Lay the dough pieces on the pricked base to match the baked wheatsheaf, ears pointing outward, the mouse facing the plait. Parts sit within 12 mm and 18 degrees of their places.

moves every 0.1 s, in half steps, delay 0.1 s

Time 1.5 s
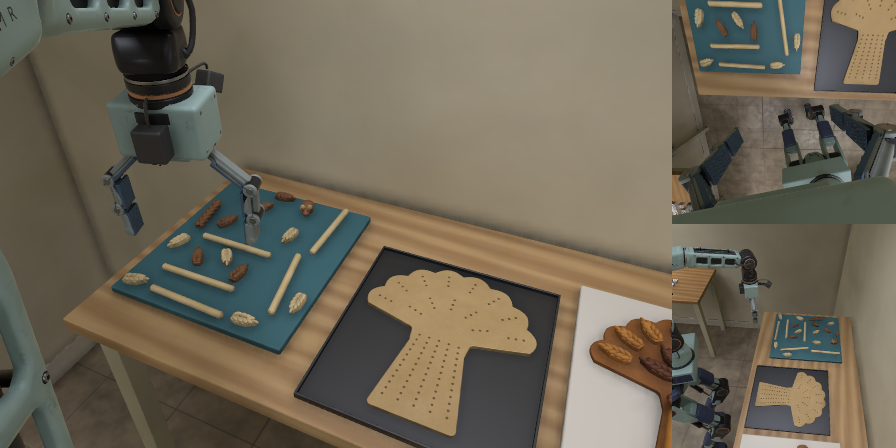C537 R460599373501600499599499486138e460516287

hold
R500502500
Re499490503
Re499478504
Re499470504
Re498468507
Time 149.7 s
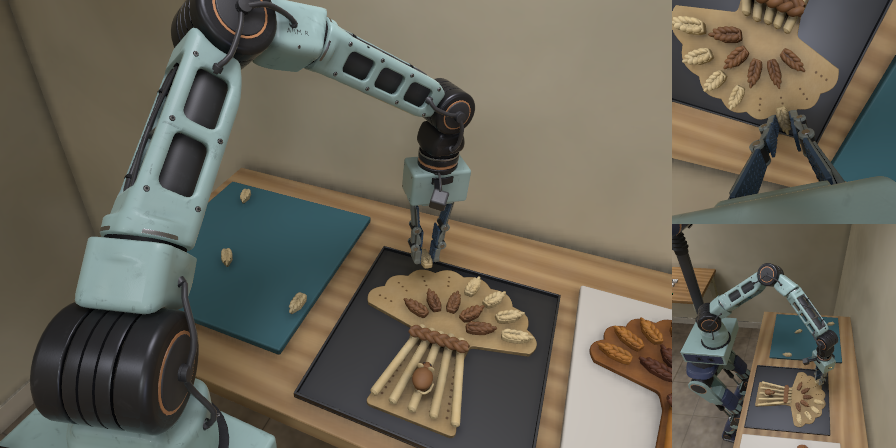C537 R547653426500600499400500497021e474545394

R548506479502546499500
R531504485502532499500
R516500492499518498500
R508500497
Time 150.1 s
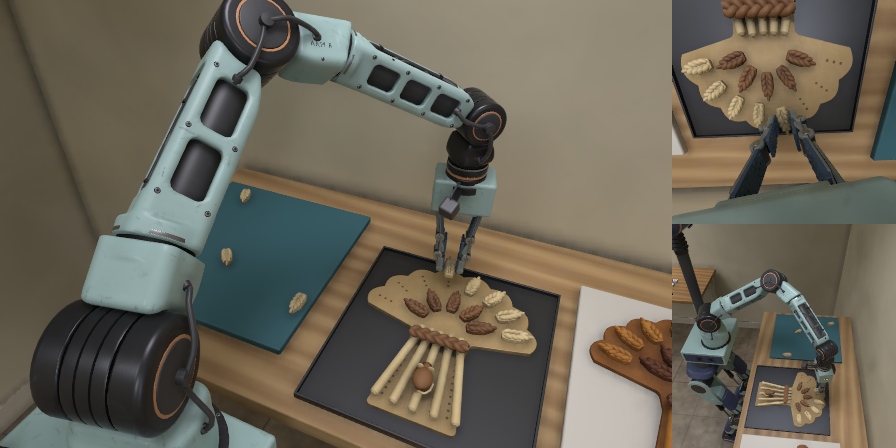C537 R555653422500600500403500523021e479548395

hold
R500500500500500500500
hold
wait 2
R500512500
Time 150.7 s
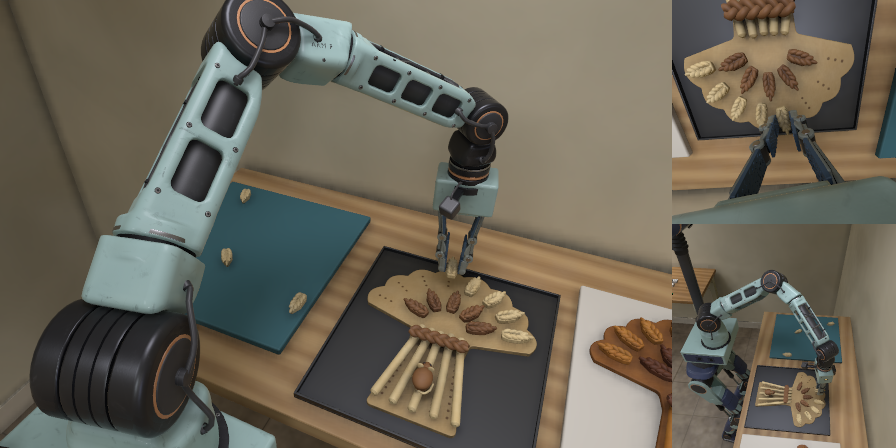C537 R555653422500600500403500524021e479548395

R500524500
R500530500
R500530500
R499522498
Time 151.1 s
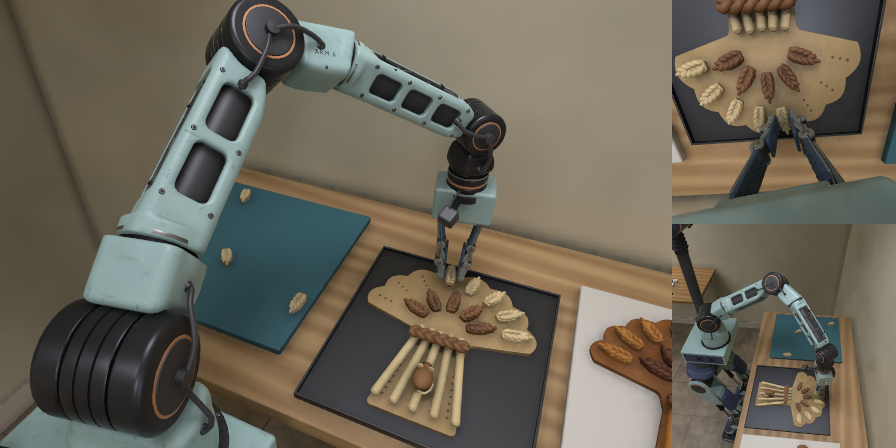C537 R555659422500600500403500524021e480551396

R500512500500500500503
hold
R500500500
hold
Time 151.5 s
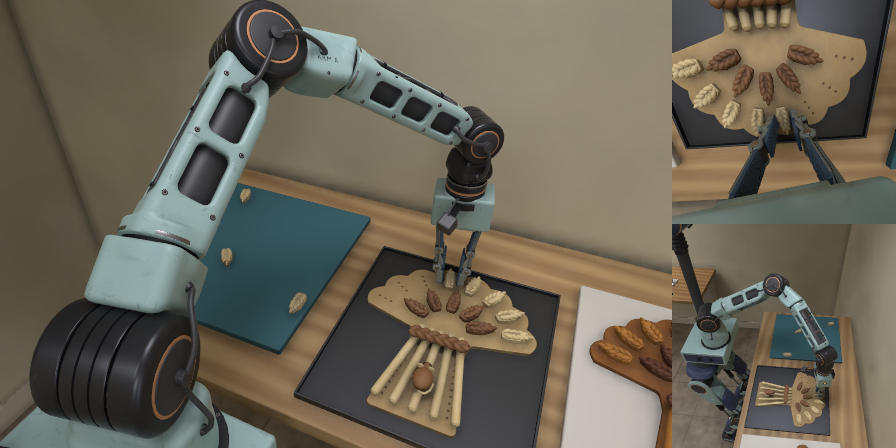C537 R555661422500600500403500524024e480551397

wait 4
R500484500
R500468500
R496460501
R489462506500496500505
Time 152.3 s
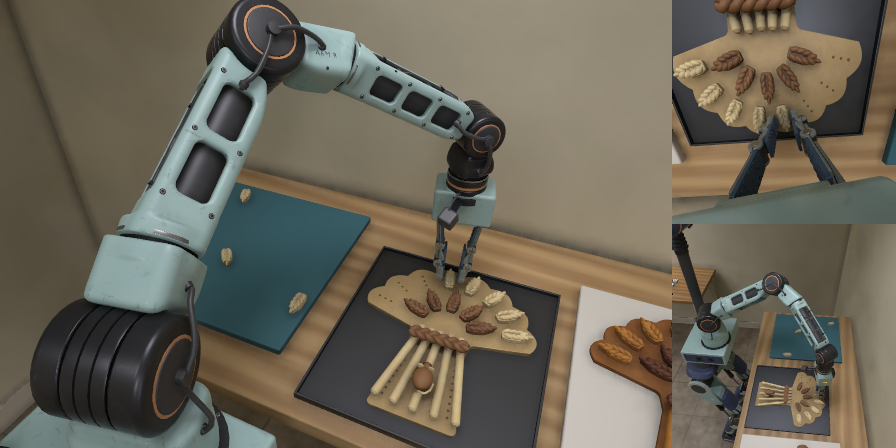C537 R555656422500600500403500524024e479548395

R474466518500482500500e475482496
R459472527500468500500e467482497
R442478540500454500500
R428484547500440500500
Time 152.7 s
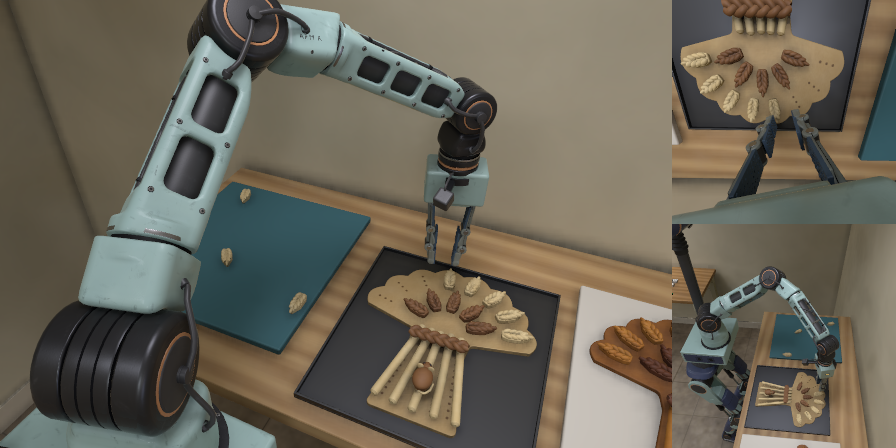C537 R548649427500600500400500506029e472544394

R424492550500432500500
R423498551500428500500
R421500552500428500500
R423500551500428500500
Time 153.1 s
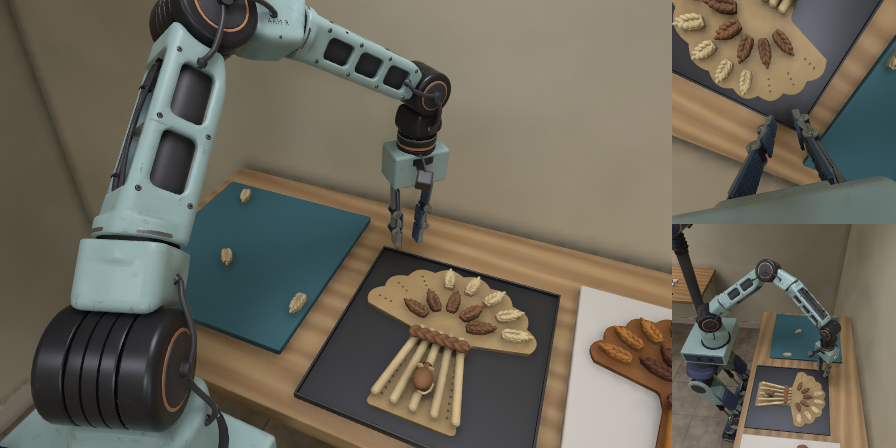C537 R531648438500600500410500456029e465539392

R423500553500428500500
R423500551500428500500
R424500548500428500500
R423500551500428500500
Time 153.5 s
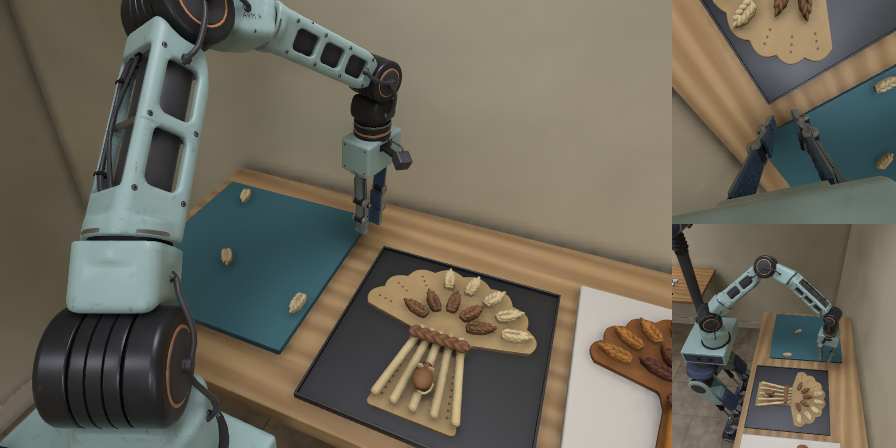C537 R514648449500600500447500415029e460538392

R423500553500428500500
R426500550500428500500e479508507
R424500548501428502500e480510509
R423502551501428502500
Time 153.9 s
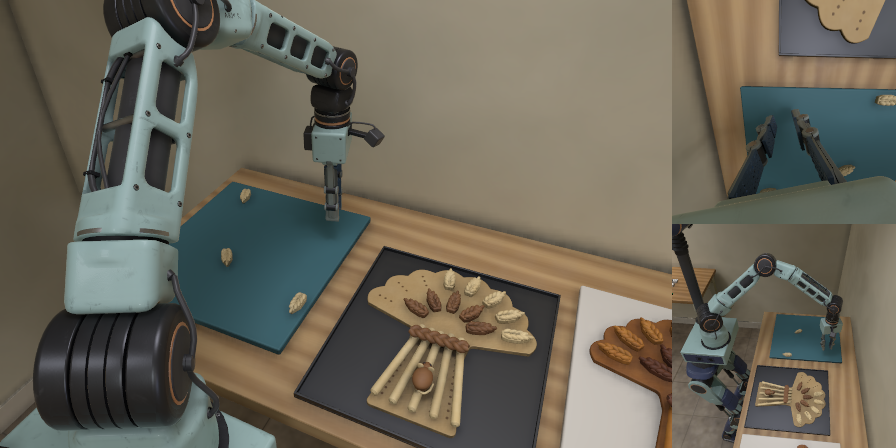C537 R498648460501600500500500400029e455540394

R423506551500428500500
R424508550502430499500
R424508550503428501500
R424510550501428502500
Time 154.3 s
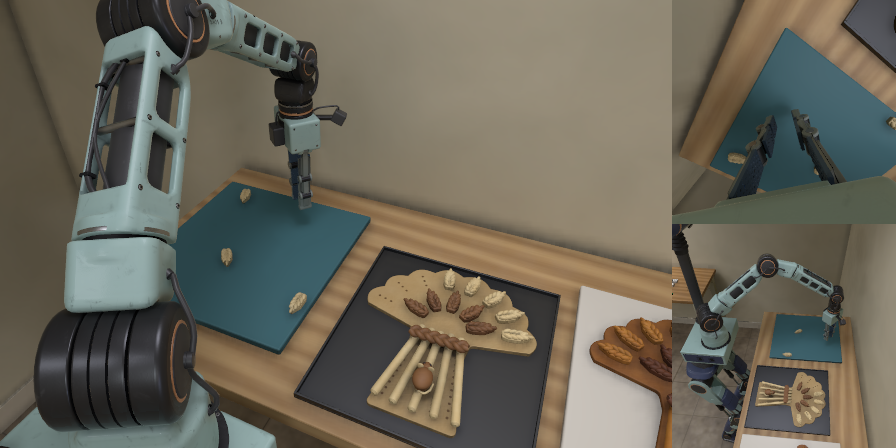C537 R481649472501600500552499415029e452544397

R424510550500428500500
R423510551502428499500
R424508550503432501500
R424508548501434502500
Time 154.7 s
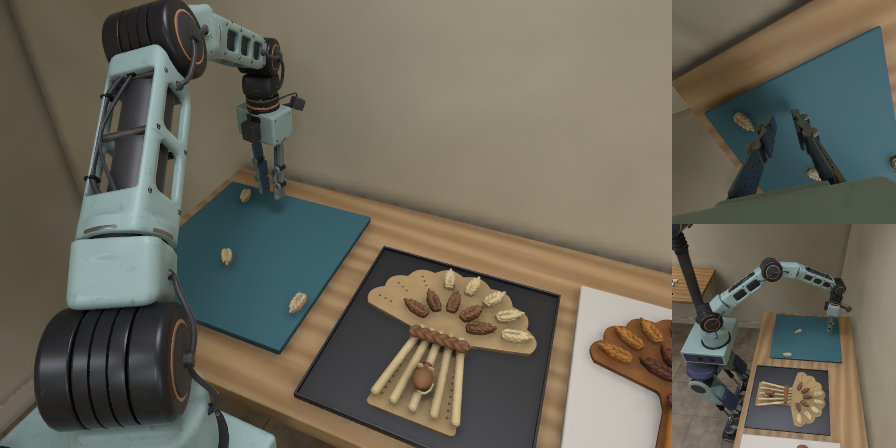C537 R464651483500600500589499455029e450553402

R438506541500446500500
R454502531502460499500
R473500518503478501500
R486500509501490502500
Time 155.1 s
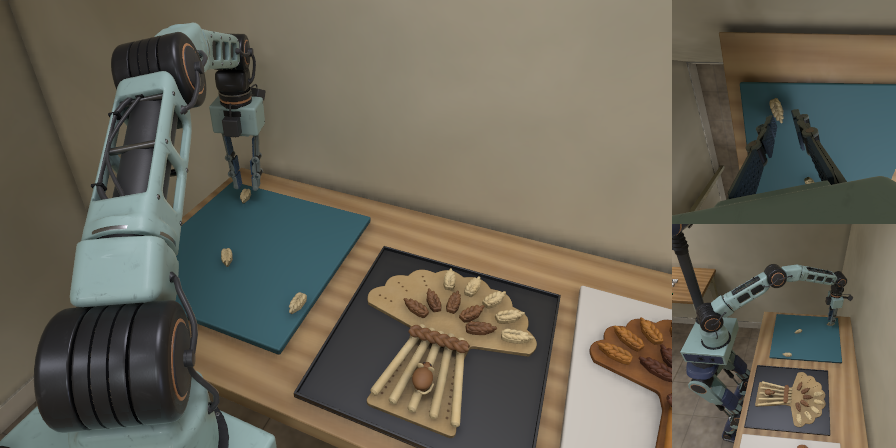C537 R452652491501600500600499490029e448562406

hold
hold
hold
hold
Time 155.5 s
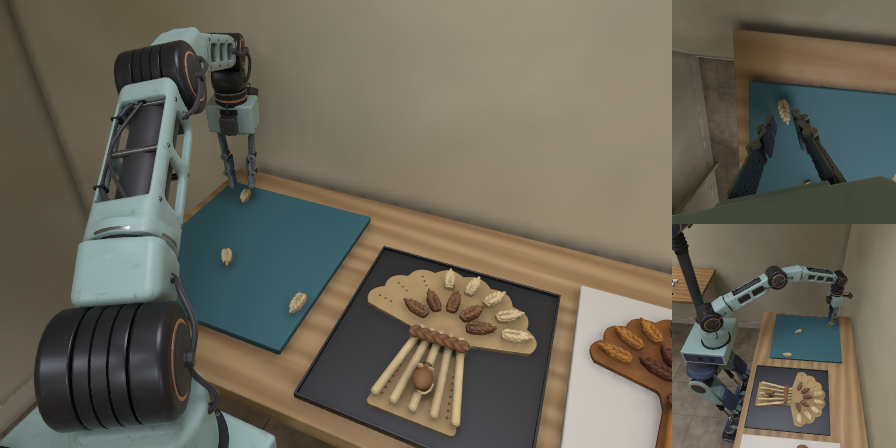C537 R451652492500600500600500493029e448563406

hold
R503514503
R506528504
R503534503500502500500
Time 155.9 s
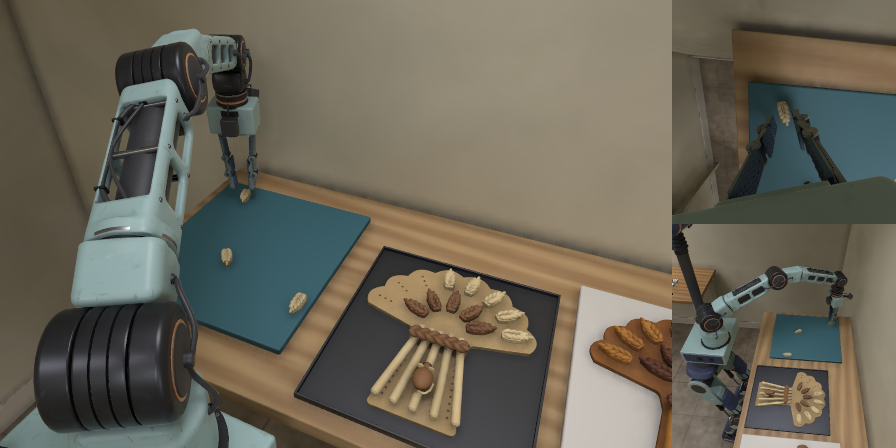C537 R452655492500600500600500493029e448565407

R500530500
R500522500
R500512500
hold
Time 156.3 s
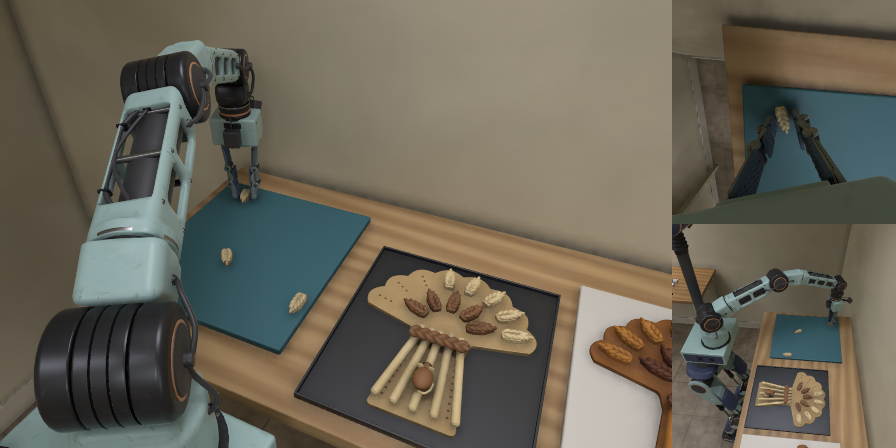C537 R452660492500600500600500492029e448567408

hold
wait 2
R500500500500500500491
hold
hold
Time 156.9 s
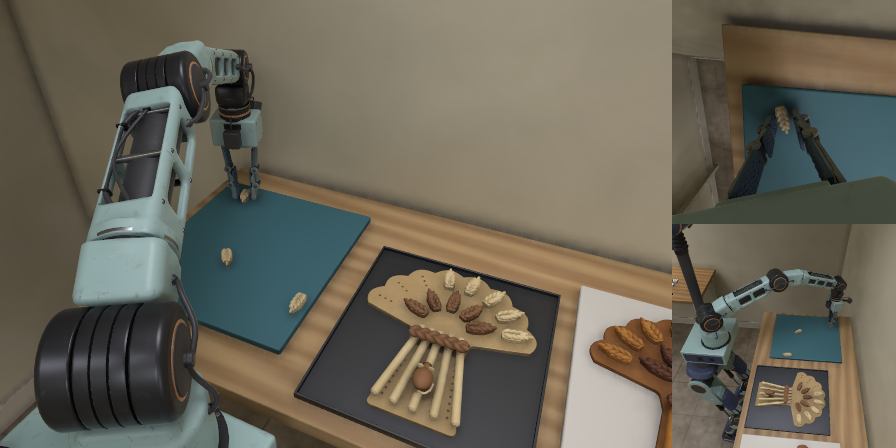C537 R452660492500600500600500492023e448567408

hold
R500492500
R500478500
R502464499
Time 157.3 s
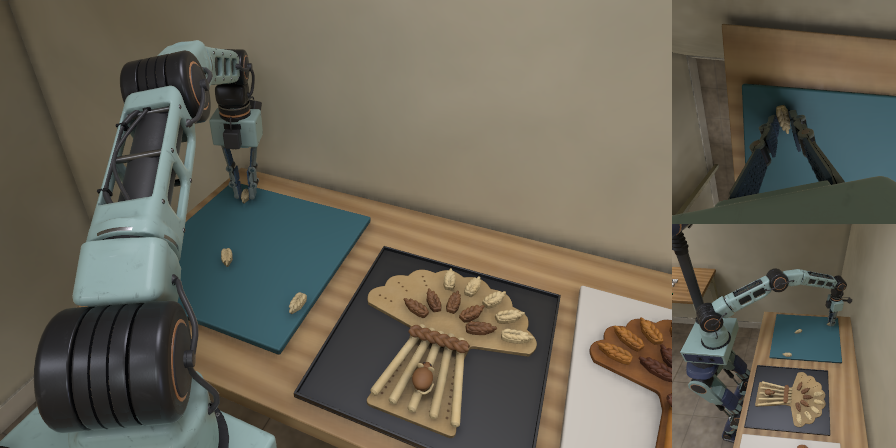C537 R452659492500600500600500492021e448566407

R507458495
R519464487500510500500
R536472475500526500500
R554480460500542500500
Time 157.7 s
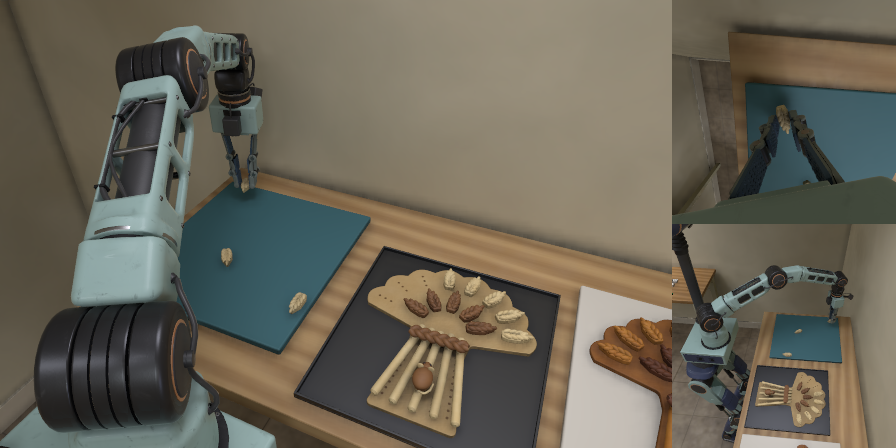C537 R454651490500600500599500486021e450558404

R569486448498558501500e508442469
R579490440498570501500e506446470
R580496440498574501500
R580500440498576501500
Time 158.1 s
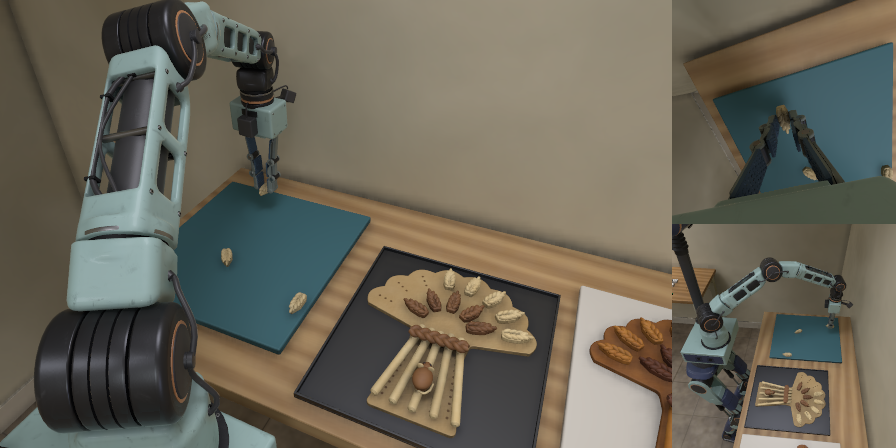C537 R470648479500600500582501443021e452546397

R580502440497576499500
R582500439497578499500
R579498442500576500500
R581500441500576500500
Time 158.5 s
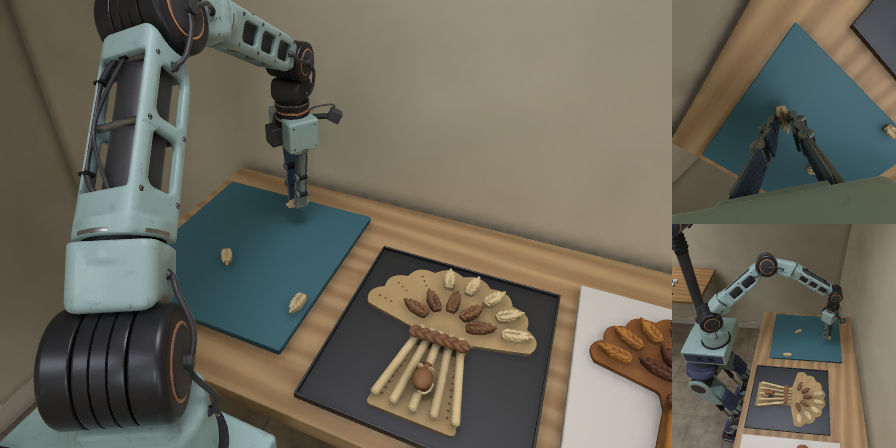C537 R488648465500600500537500407021e455539393

R580500440498576501500
R580502440497574499500
R581504441497576499500
R581508441500576500500
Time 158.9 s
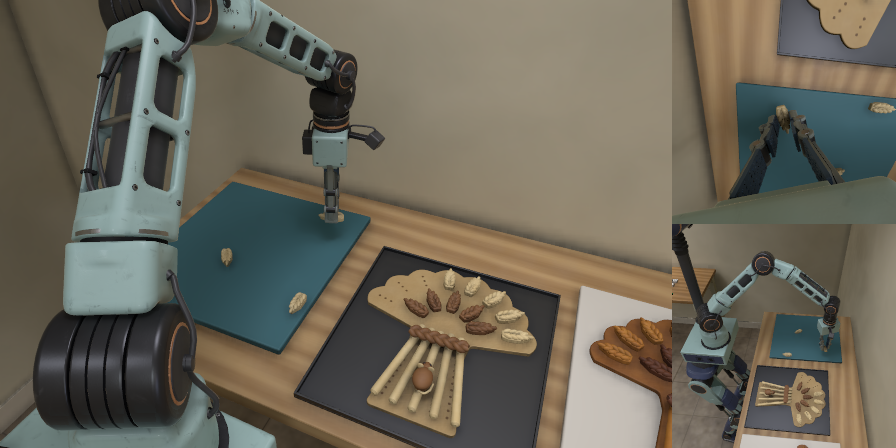C537 R503648453500600500487500401021e458536390

R581512441500576500500e516506503
R580514440498576501500
R579516440498574501500
R580516440499572498500
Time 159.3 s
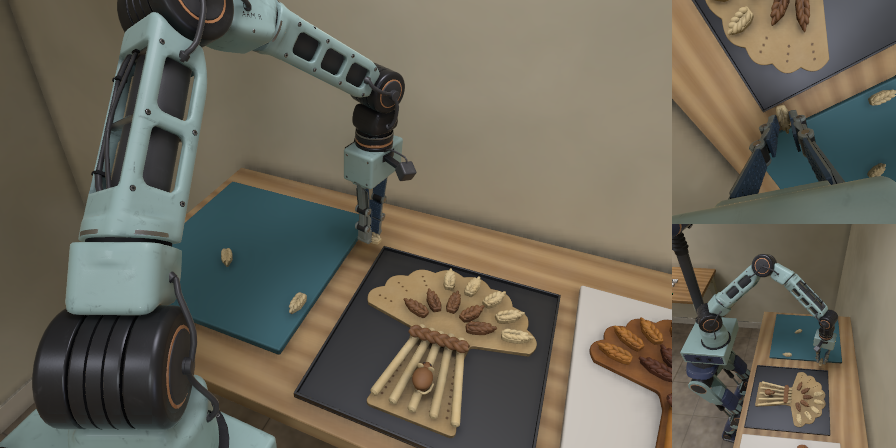C537 R523651438499600500428500430021e464538391

R582514439499572498500
R572510447500562500500
R559506458500550500500
R539502471499534498500
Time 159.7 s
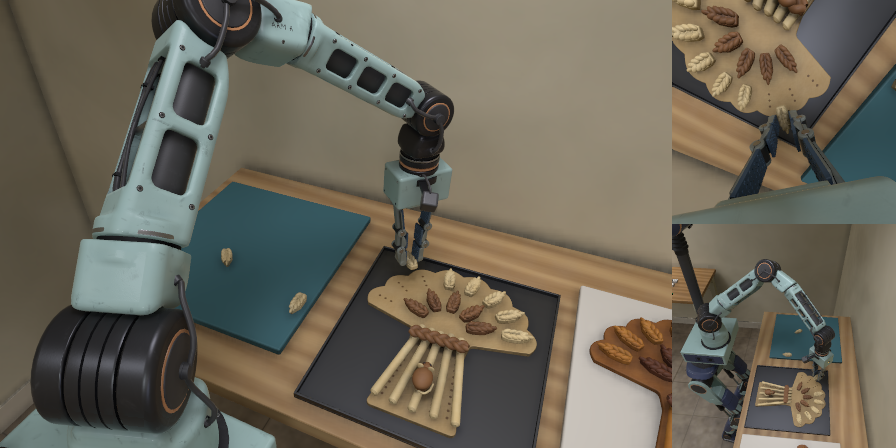C537 R539653426500600500404500474021e471541392

R520500484499516498500
R508500493499506498500
hold
R500500500
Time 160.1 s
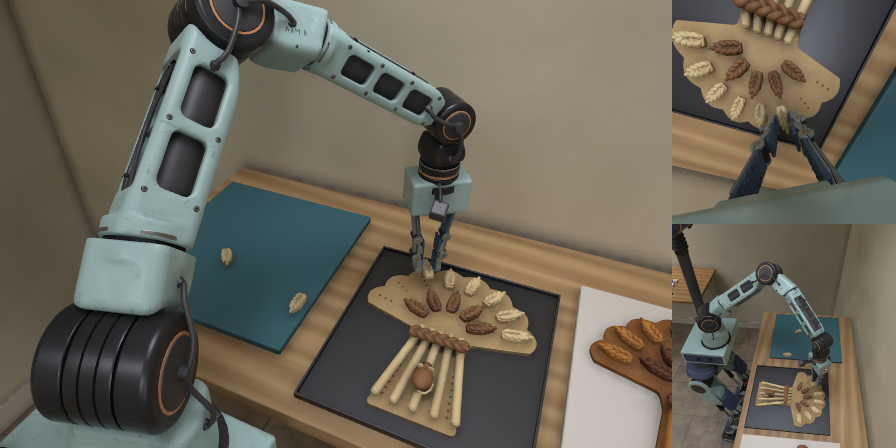C537 R544653423501600500401501486021e472541392

hold
hold
hold
R501512502
R501524502501498502500
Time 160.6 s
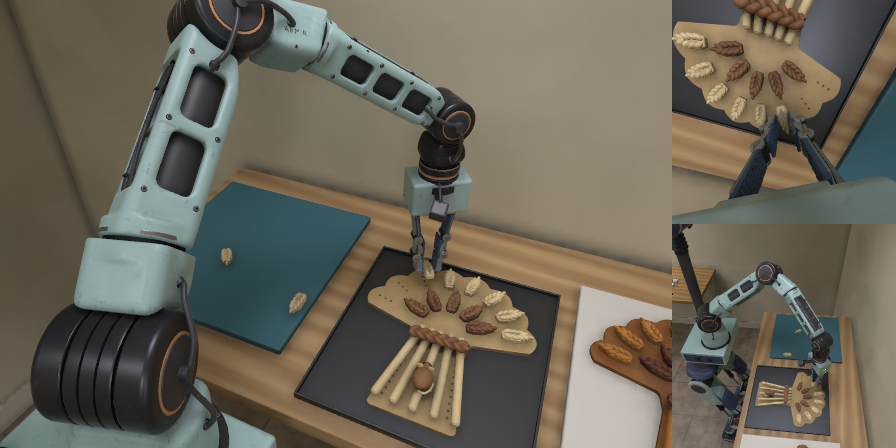C537 R544654423501600500401501486021e472541392

R500530500
R502528499
R500520500
R500512500500500500503
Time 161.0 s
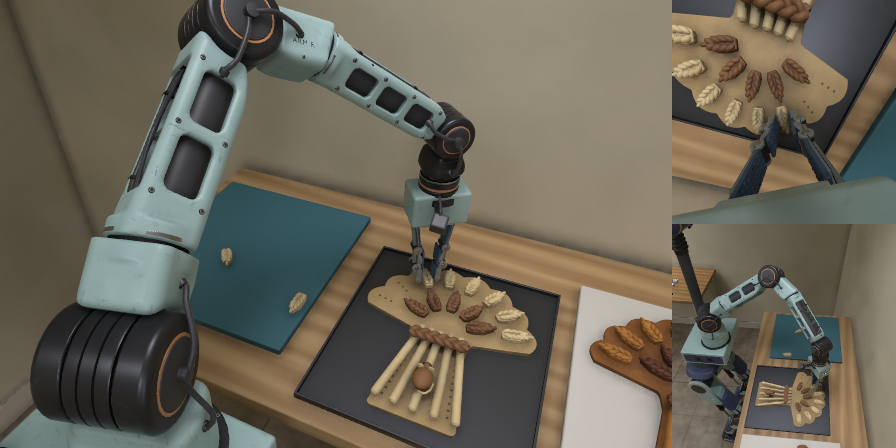C537 R544660423500600500401500485021e474544394

R500504500
R500502500
hold
hold
R500484500
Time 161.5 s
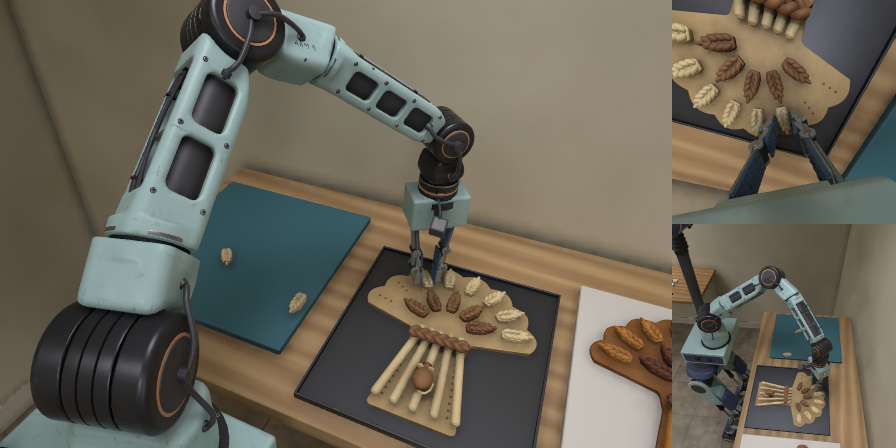C537 R544661423500600500401500485024e474545394

R500468500
R497460499
R493462498500496500506
R482466496500484500500
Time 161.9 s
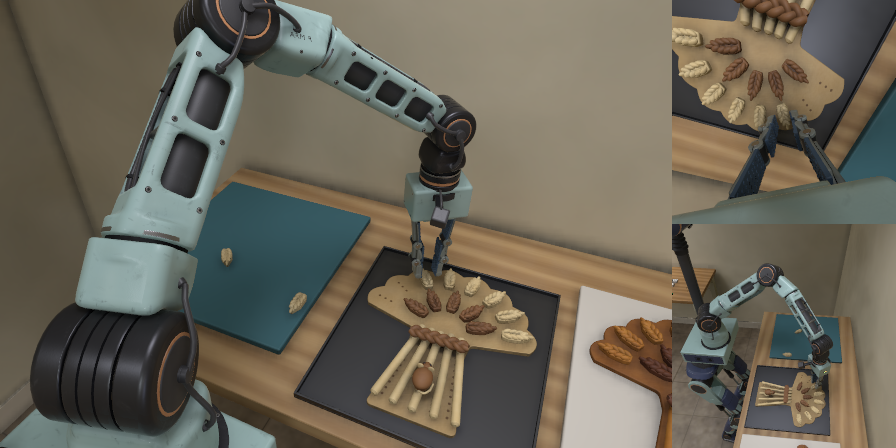C537 R543654423500600500401500484024e472540392

R469472492498468501500e475472483
R458478489498452501500
R451484488500438500500
R446492485500430500500
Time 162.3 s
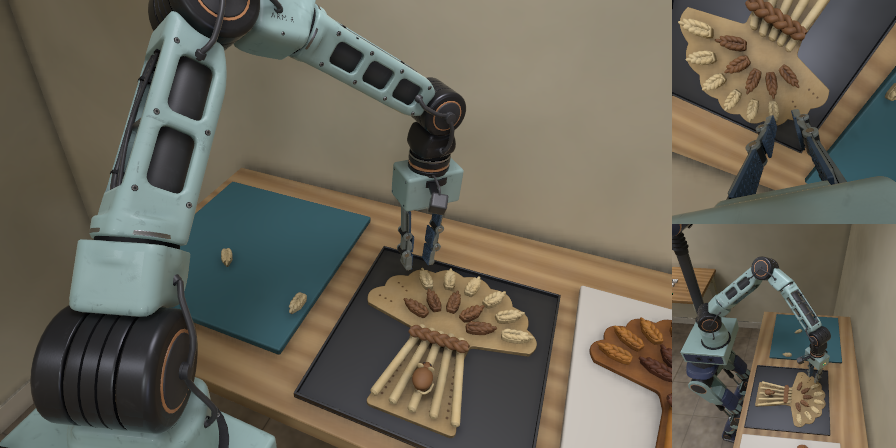C537 R536648421500600500410500457030e467533386

R444498486500426500500
R446500485499426498500
R446500485500426500500
R444498486498426501500
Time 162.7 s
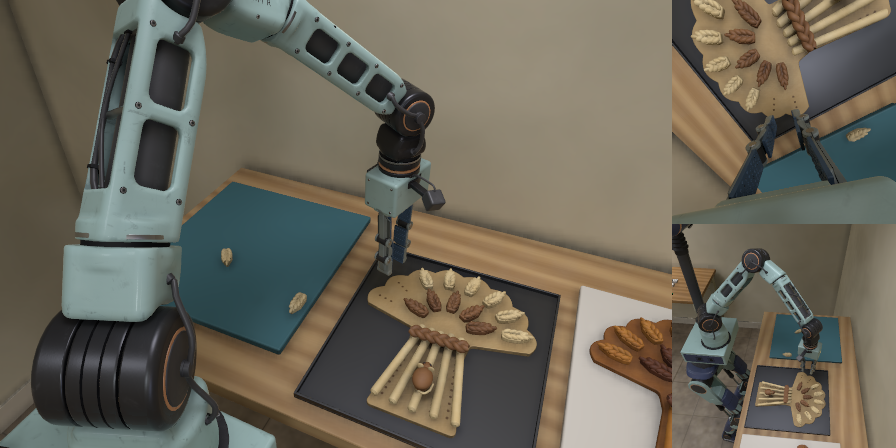C537 R524648418501600500446501416030e464525378

R446500485498426501500
R444502486500424500500
R446502485500426500500
R446504485500426500500
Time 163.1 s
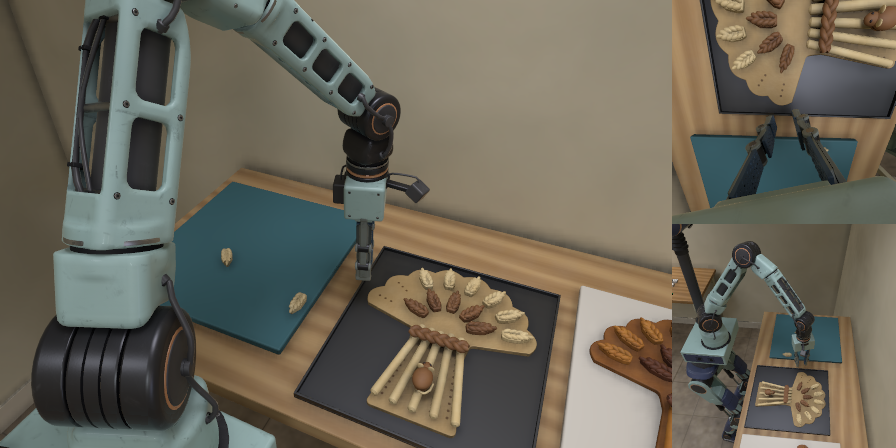C537 R512648414500600500501500400030e462519370

R446508485500426500500
R446510485498426501500
R446512485498428501500
R444512486500430500500
